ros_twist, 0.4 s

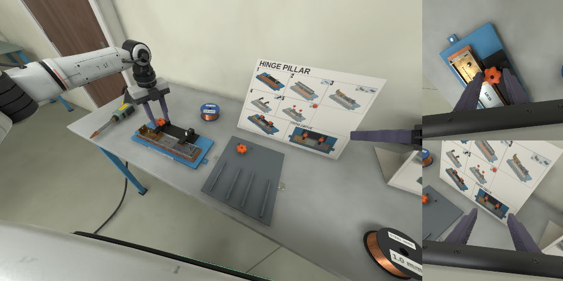R 486 -346 1064, 69 17 -71, 25 -97 1, 68. L 564 324 936, 0 0 -100, 80 -60 0, 47. Base. Head 12 48. Camera 147 16 1331, 66 13 -74, 20 -98 0

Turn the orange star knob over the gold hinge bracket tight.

right_twist: {linear: {x: 0.000, y: 0.000, z: 0.000}, angular: {x: 0.00, y: 0.00, z: 0.00}}
right_gripper: {position: 0.068}
left_twist: {linear: {x: -0.001, y: -0.001, z: -0.001}, angular: {x: 0.00, y: 0.00, z: 2.02}}
left_gripper: {position: 0.047}
cmd_vel: {linear: {x: 0.000, y: 0.000}, angular: {z: 0.000}}
head: {pan: 0.00, tilt: 0.00}
